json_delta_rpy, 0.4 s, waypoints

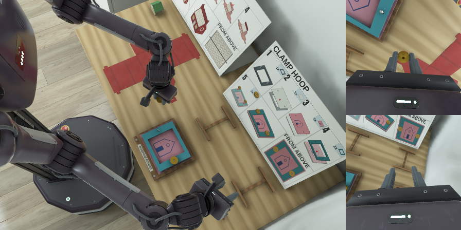R 580 -336 186, 67 21 -71, 56 -77 30, 40. L 432 31 81, 0 0 -100, -70 71 0, 27. Base. Camera 381 -424 1134, 8 34 -94, 99 -16 2

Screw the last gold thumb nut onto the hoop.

{"right": {"position": {"x": -0.3, "y": -0.6, "z": 0.0}}, "left": {"position": {"x": -21.3, "y": -92.7, "z": -15.8}, "rotation": {"roll": -0.1, "pitch": -0.5, "yaw": 23.1}, "grip": 0.00}, "base": {"forward": -0.1, "left": -0.4, "turn_left": 0.0}}
